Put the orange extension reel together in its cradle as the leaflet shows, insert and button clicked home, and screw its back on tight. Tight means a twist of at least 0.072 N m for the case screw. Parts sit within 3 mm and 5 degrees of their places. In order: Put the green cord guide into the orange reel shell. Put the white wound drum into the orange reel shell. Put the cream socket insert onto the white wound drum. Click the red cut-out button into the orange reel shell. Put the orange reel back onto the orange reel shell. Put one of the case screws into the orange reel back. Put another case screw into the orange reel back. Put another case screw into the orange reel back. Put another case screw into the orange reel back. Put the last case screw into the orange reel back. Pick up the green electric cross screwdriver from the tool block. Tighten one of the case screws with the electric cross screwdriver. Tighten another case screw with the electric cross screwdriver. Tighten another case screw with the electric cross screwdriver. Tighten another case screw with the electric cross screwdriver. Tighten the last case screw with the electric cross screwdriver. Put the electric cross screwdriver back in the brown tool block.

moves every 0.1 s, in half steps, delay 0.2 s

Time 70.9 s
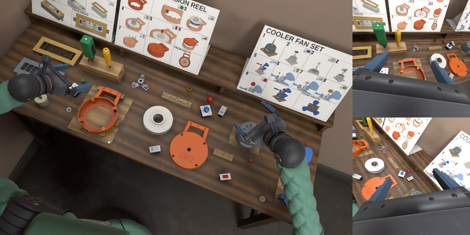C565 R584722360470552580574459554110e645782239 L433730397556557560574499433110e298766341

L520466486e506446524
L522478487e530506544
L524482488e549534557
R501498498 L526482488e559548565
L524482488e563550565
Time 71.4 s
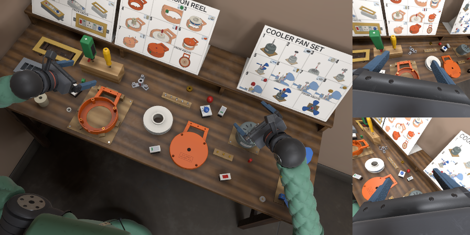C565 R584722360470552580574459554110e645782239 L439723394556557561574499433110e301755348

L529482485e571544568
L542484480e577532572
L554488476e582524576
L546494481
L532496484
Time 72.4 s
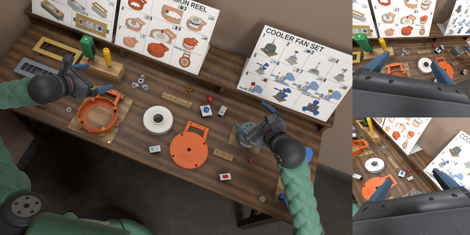C565 R584722360470552580574459554110e645782239 L452719389556557561574499433110e324764370

hold
hold
L497496497
hold
hold
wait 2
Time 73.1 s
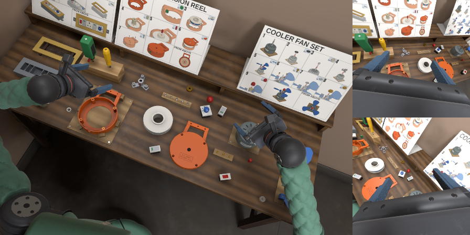C565 R584722360470552580574459554110e645782239 L452719389556557560574499433110e323764370

L501498498
L502498501 B498501500
L503496503 B497501500
L505496504 B496501500
L507496505 B495501500
L510498508 B493502500
L509496510 B492503500
L510496512 B491503500
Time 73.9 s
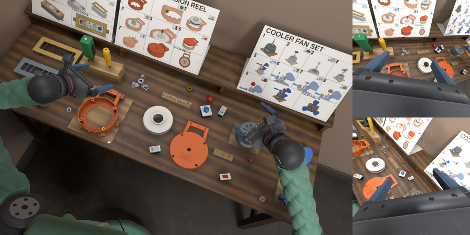C565 R583722358470552580574459554110e643782237 L453719389556557560574499433110e324765370

L512496513 B490503500
L514498514 B489503500
L516498515 B488503500
L515496516 B487504500
L516496519 B486504500
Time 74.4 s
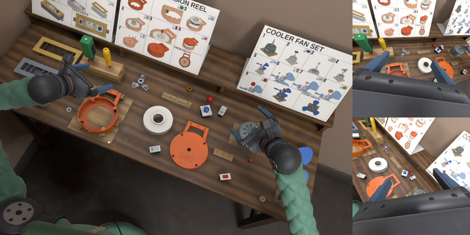C565 R580723354470552580574459554110e640782233 L452719389556557560574499433110e325766369

L517498522 B486504500
L520498520 B485504500
L522498521 B484505500
L520498520 B484505500
L519496522 B484505500
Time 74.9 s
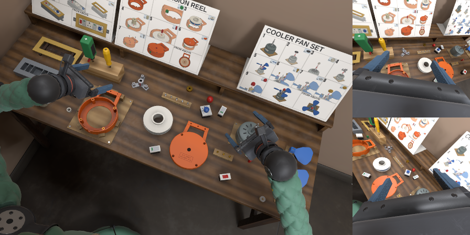C565 R575723349470552580574459554110e635782227 L453719389556557560574499433110e326767367

L520496525 B483505500
L522498526 B482505500
L521496523 B483505500
L521496523 B483505500
L522498526 B482505500
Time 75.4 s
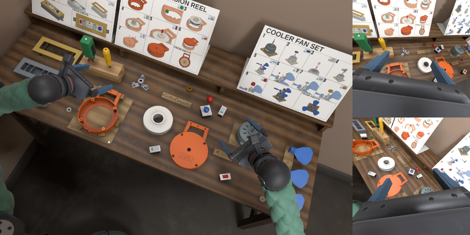C565 R569722342470552580574459554110e629782220 L452719389556557560574499433110e327768363

L520498525 B483505500
L522496521 B483505500
L521496523 B483505500
L521496523 B484505500
L519496522 B484505500
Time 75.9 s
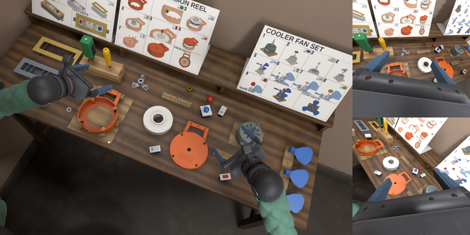C565 R563723335470552580574459554110e623782213 L453719388556557560574499433110e327769360

L519498522 B484505500
L518498520 B485504500
L516496519 B487504500
L518498520 B487504500
L515496516 B488504500
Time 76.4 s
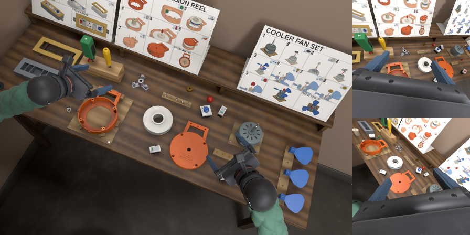C565 R558722328470552580574459554110e618782207 L452719388556557560574499433110e327770356

L513498516 B488504500
L510496512 B489503500
L510498512 B490503500
L511496511 B491502500
L509498510 B493502500
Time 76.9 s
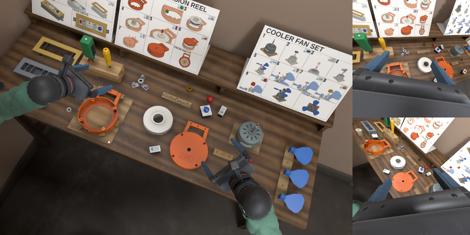C565 R553722324470552580574459554110e613782202 L452719388556557560574499433110e327770353

L506498507 B494502500
L503498508 B495502500
L500496504 B496501500
L501496503 B497501500
hold
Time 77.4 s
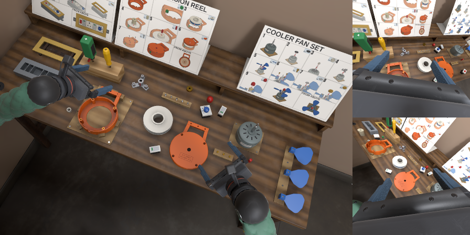C565 R551723321470552580574459554110e611782200 L452719388556557560574499433110e327770351

hold
hold
hold
hold
hold
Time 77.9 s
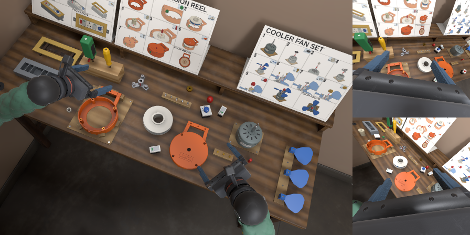C565 R551723321470552580574460554110e611782199 L452719388556557560574499433110e327770351

Re496502500 Le501502498
hold
Re496496494 Le496498494
R499500497e495496492 L499502497e497498492
Re495492492 Le495494492
Re493494491 Le495494492
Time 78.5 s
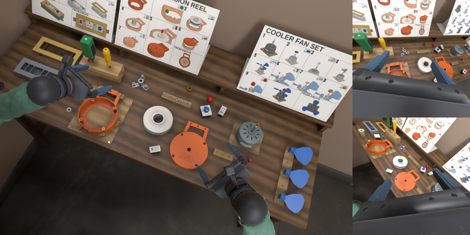C565 R551722321470552580574459554110e611780197 L452719388556557561574499433110e326768350

Re493492491 Le495492492
R496498499e494490489 Le494492489
Re492488488 Le494490489
Re492486486 Le492488488
Re490486486 Le492488486
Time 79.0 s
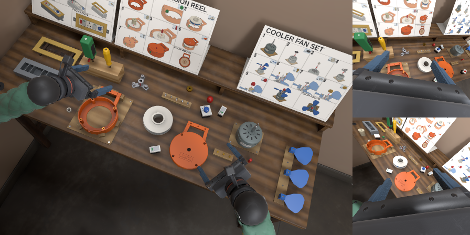C565 R551723321470552580574459554110e610777193 L452719388556557561574499433110e323765348

Re491484484 Le490486486
Re489482483 Le490484486
Re489482483 Le489482485
Re489480483 Le490482486
Re489480483 Le491482484
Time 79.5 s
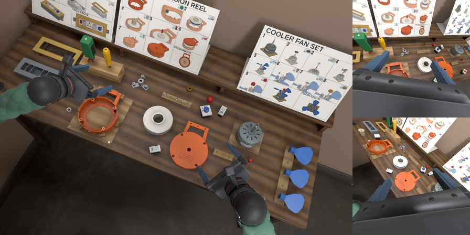C565 R551723320470552580574459554110e608772187 L452719388556557560574499433110e319760344

Re489478483 Le491482484
Re489478483 Le491482484
Re489478485 Le491480484
Re489478485 Le493480485
Re488478487 Le493480485
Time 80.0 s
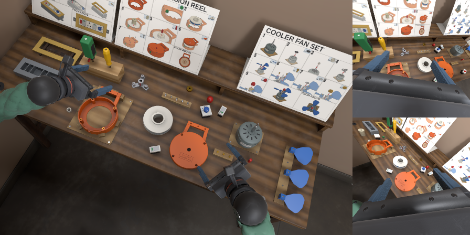C565 R551723321470552580574459554110e606765180 L452719388556557560574499433110e316754340

Re488478487 Le493480485
Re488478487 Le493478485
Re487478489 Le493478485
Re487478489 Le495478485
Re487476489 Le495478485
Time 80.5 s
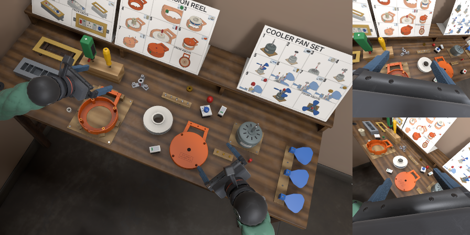C565 R551723321470552580574459554110e603758174 L452719388556557561574499433110e313748335

Re487476489 Le495478485
Re486476491 Le495478485
Re486476491 Le497476486
Re486476491 Le497476486
Re488476493 Le497476486
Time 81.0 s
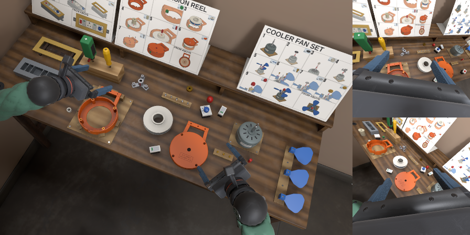C565 R551723321470552580574459554110e600751169 L452719388556557560574499433110e310741331

Re488476493 Le499478487
R498496499e488476493 L498496499e499478487
Re487478495 Le501480487
R499496497e488482498 Le502482490
Re492486499 Le503486493
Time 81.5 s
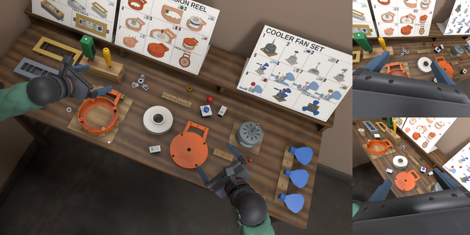C565 R551723321470552580574459554110e597744165 L452719388556557560574499433110e308734327

Re493490502 Le502488494
Re494492504 Le503490497
Re494492504 Le503492497
L497496497
Re495496507 Le505494498
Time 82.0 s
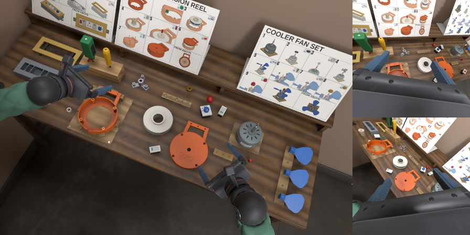C565 R551723321470552580574460554110e596740162 L452719388556557560574499433110e307731325

hold
hold
hold
hold
hold
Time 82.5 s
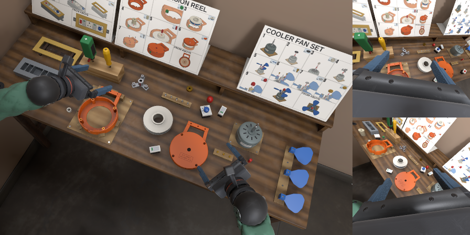C565 R551723320470552580574459554110e595739162 L452719388556557560574499433110e306730324

R497498501500500500472 L497500501500500500460
R486512514499502502500 L488516508497494501460
R473530532496502505500 L477536521492488503460
R460548553493502508500 L466558534490482505460
R454560566489504511500 L457574546487480506460
R447566572489504511500 L452584548485478507472
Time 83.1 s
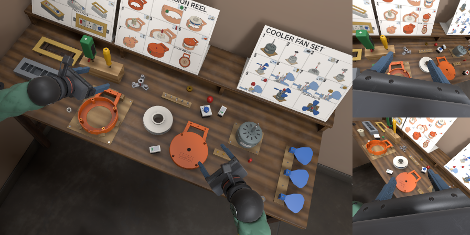C565 R547727325470553579575462554082e591745170 L449724391552560561578498437070e306731323

R445566571489504511500 L450580547485476507500e505514491
R446566569491506512500 L451582545485474507500e509514493
R446566569491506512500 L451582545486474508500
R448566568489504511500 L453582544486476508500
R448566570489504511500 L453582544485476507500
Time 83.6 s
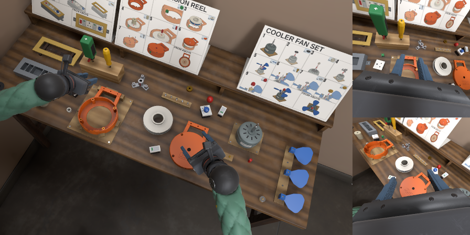C565 R534745344467556576581476554082e578759189 L437746404535571562589495455034e306735319

R447568572491506512500 L452584546485474507500
R450568569491506512500 L455580545486474508500
R450566569489504511500 L456580543486476508500
R450566569489504511500e435528576 L454578542485476507500
R456558560492504510500 L460568536486480508500
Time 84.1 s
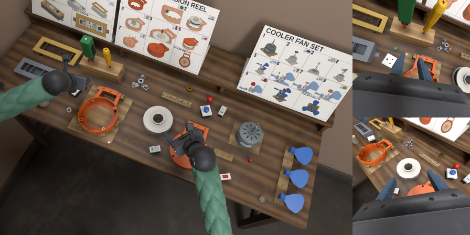C565 R521763363464560572585489552082e564768208 L425769416517580557597496476034e310740318

R460550553493504508500 L467556530489482506500
R474534539495504507500 L477538521493486506500
R483524523 L484524513495490502500
R493510508499502502500 L494510504497496501500
hold
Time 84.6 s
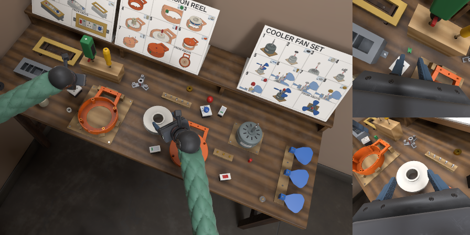C565 R510777378461562568587499550082e553772219 L416785425504586550600500492034e315743319

hold
hold
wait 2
R501496496
R502494494 L503494497
hold
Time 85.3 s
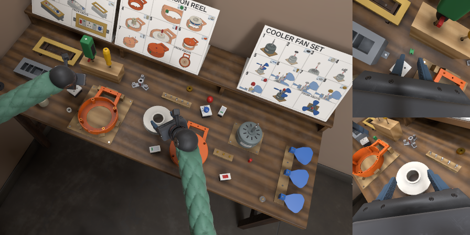C565 R510778379461562568587500550082e552772219 L416786426504587550600500493034e315743319

hold
hold
L501514513500502500500
L501532530502506501500
L504546536502506501500
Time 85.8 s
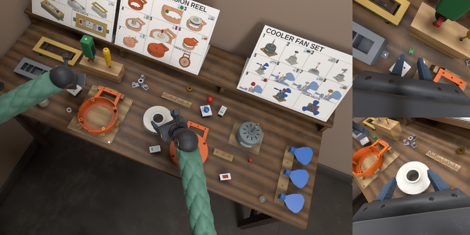C565 R510778378461562568587500550082e552772219 L416787427504587550600500493034e316743319

L503548531500504500500
L504540519500502500500
L502524507
L500508500
hold
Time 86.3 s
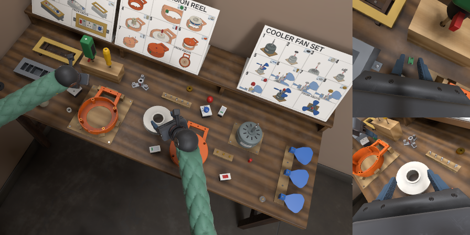C565 R510778378461562568587500550082e552772219 L417798434505587550599500489034e321746320

hold
L501496498500500500466
hold
hold
hold
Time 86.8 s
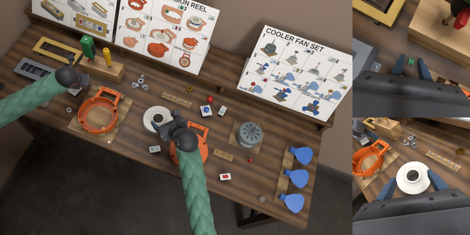C565 R510778378461562568587500550082e552772219 L417799434505587550599500489021e321746320

hold
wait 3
L501472496
L502444494500504500500
L506420485500512500500
L509420471500522500500
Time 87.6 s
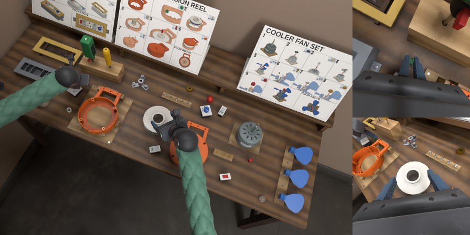C565 R510778378461562568587500550082e552772219 L417795434505587550599500489012e320744321

L514444458500532500500
L514474452500538500500
L516494448500538500500
L516496448500540500500
L517496449500540500500
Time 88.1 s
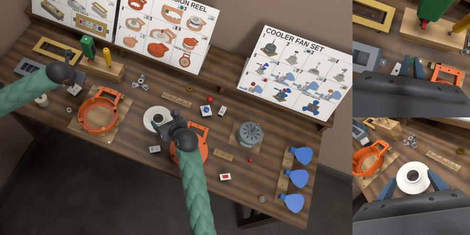C565 R510778378461562568587500550082e552772219 L419783425517587547594501465012e310738320

L516498448498540499500
L516498448498540499500
L516496446500540500500
L514496446500540500500
L514496447500540500500
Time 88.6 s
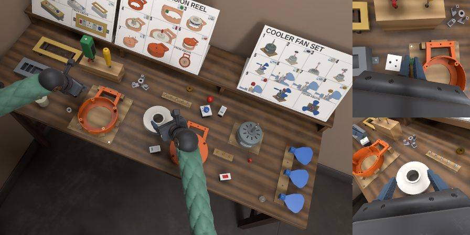C565 R510778378461562568587500550082e552772219 L424783412532587538576501435012e302733318

L514496447498540499500
L514498446498540499500
L514498446500540500500
L514496446500540500500
L514496447500540500500
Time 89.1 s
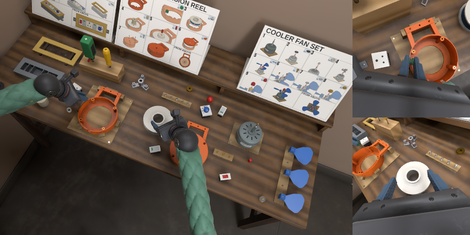C565 R510778378461562568587500550082e552772219 L427783399543587524548500412012e297729317

L514496446500540500500
L512496445498540499500
L512496447498538499500
L511498444500540500500
L511498444500540500500
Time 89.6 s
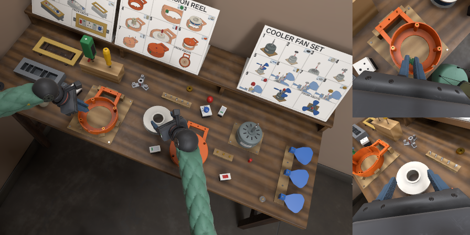C565 R510778378461562568587500550082e552772219 L430782386549587507514500401012e294726317

L510496446500540500500
L512496447500538500500
L510498452500534500500
L507498458499530502500
L506496468499524502500
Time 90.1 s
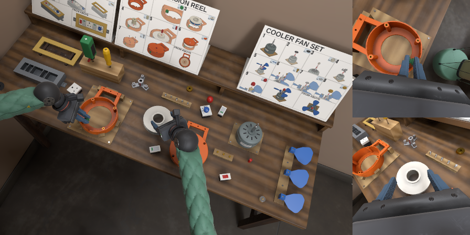C565 R510778378461562568587500550082e552772219 L433783372549587491480501402012e295725318

L504496478500514500500
L502498488498508499500
hold
L501496496500500500500
hold
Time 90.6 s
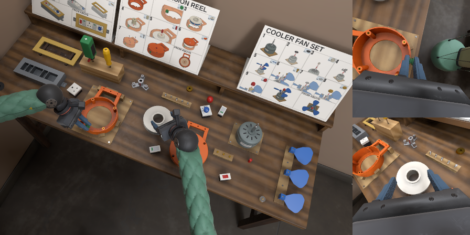C565 R510778378461562568587500550082e552772219 L434783367547587483465500406012e296726319

hold
R491514512 L500514500
R483534528 L500530500500498500500
R479548533 L500532500
R482550530500500500500 L500522500
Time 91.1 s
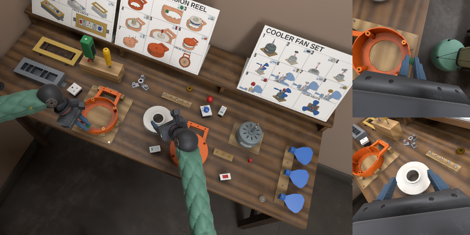C565 R508780380461562568587500550082e550773221 L434785367547587483465500406012e296727318

R487542517 L503516499
R496526505500500500460 L501516496
R501510498500500500460 L501514496
R501502498500500500460 L500512496
R501498498500500500460 L501506498
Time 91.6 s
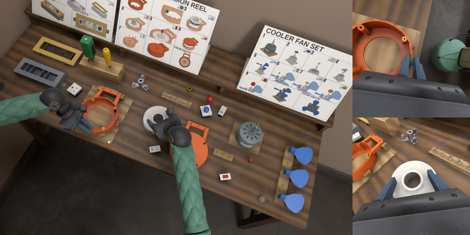C565 R505791386461562568587500550081e546774224 L434791367547587483466500406012e297729317

R501498498500500500490
R501498498500500500490 L501500498
R501498498500500500490
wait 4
R501472498 L501500498500500500512
R494444498 L501496498
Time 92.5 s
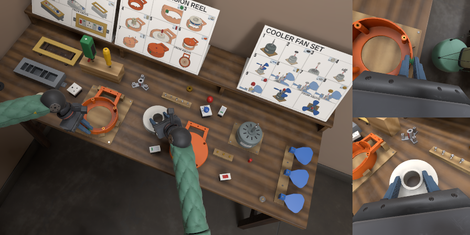C565 R505791386461562568587500550057e546774224 L434793367547586483466500406012e297729317

R472418500500496500500e499488532 L499476497
R445414498500490500500e489488541 L499454502502498501500
R415436500502486501500 L495436524501492498500
R395466501502484501500 L490436550500486494500
R387488500501482503500 L485456578500480489500
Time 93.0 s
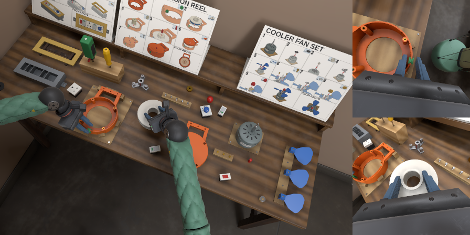C565 R495775386457562566584500555057e545772230 L434785369548586484468500405024e296726318

R384492501499480502500 L481480595499474487500
R384496501500480500500 L480494604499472487500
R384494501502480501500e448500547 L479494605501470485500
R396494497502482501500e448502540 L480494604501470485500
R413494497500486500500 L479494601501472485500
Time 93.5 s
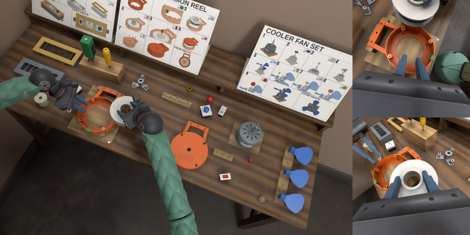C565 R465774387446562557573500568057e535772240 L429780394560580495490502401024e296725319

R435494497500490500500 L480492604501472485500
R458496497500492500500 L478492603501472487500
R480494497 L480494591500474489500
R494494498 L485494573500478489500
L491496552501484492500
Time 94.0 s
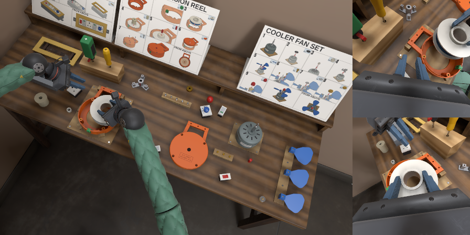C565 R449774387442562552567500574057e529772245 L423779420568573510514501401024e300728320

R501496496502500501500 L493494536502490494500
R501494496 L497496514
hold
L501496498500498500500
hold
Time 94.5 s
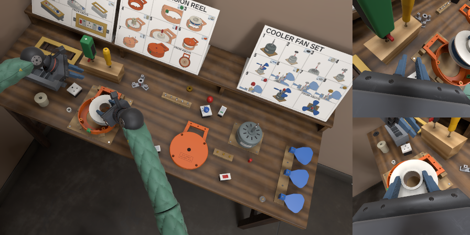C565 R449774387441562553567500574057e528772245 L421779428570569516522500402024e302730321

hold
R485498499
R468500499
R454502497
R456506498
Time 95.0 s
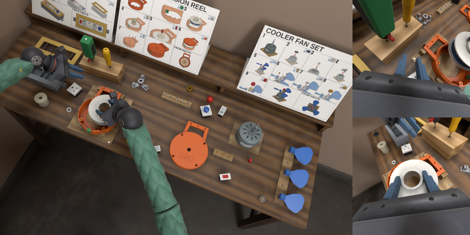C565 R446774387441562553567500574057e527772245 L421779429570569516523500403024e302730321

R469514497501502503500
R488522498
R500528496
R501530496
R501538496500500500500e485504501
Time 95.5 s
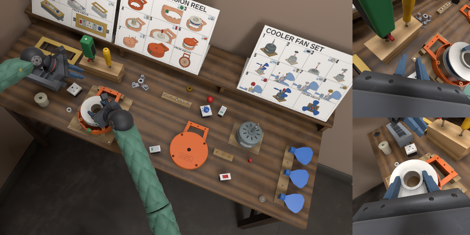C565 R440779387441561553567500574057e522774245 L421779429570569516523500403024e302730321

R501540498e483504500
R501534498e486504503
R499520497500500500519e492500505
R501508496e493498508
hold
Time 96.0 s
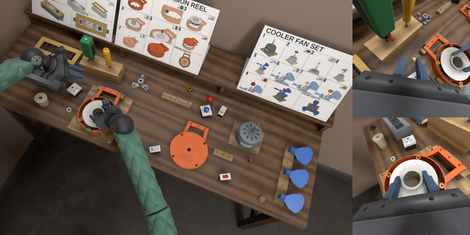C565 R439789387441561553567500574057e521776243 L421779429570569516523500403024e302730321

R501498496
hold
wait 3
Le518516503
Le528538494
Le541558483
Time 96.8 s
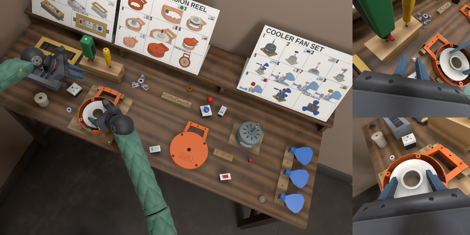C565 R439789387441561553567500574076e520776243 L421779429570569516523500403024e303730321

Le546566479
Le550566481
Le555566480
Le559564480
Le565562480
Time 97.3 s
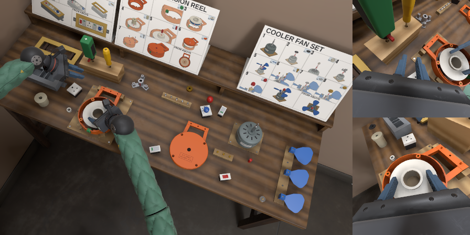C565 R440789387441561553567500574076e520776243 L421779428570569516523500403024e311745315

Le567560481
Le573558483
Le575554484
Le580550486
Le582546486
